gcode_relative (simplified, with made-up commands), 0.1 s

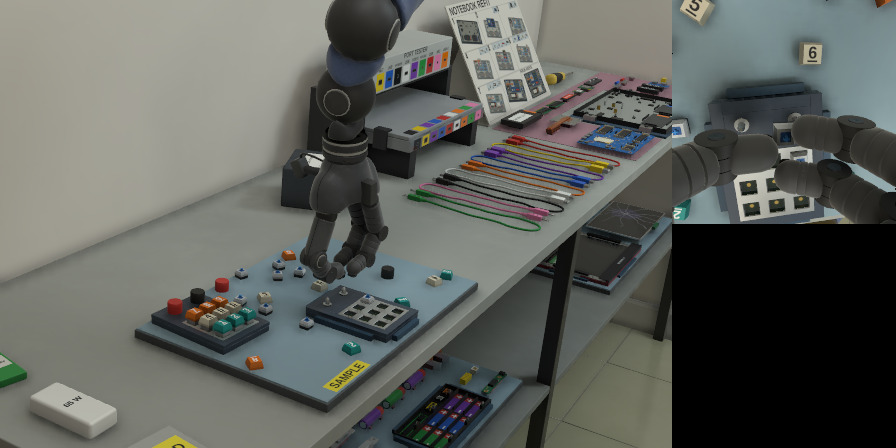R 643 93 70, 0 -12 -99, -15 -98 11, 2, tips 0 -15 159, 15 14 161, -15 5 158. Base. Camera 38 1236 654, 44 -82 -37, -86 -50 7

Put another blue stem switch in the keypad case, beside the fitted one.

G91 G1 X-16.1 Y-3.4 Z-2.5 A0.0 B0.0 C1.4 S0.0
